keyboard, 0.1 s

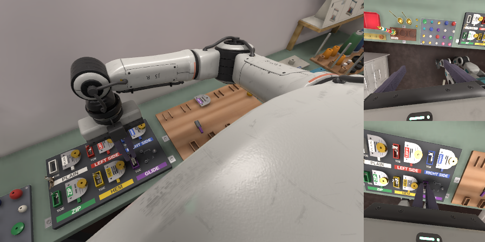R -153 461 237, 5 100 -7, 86 0 52, 8. L -505 207 -144, 0 100 0, 74 0 67, 128. Base. Head -42 52. Camera 511, 0 79 61, 100 0 0

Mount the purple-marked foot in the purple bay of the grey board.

R> f1 e1 x2
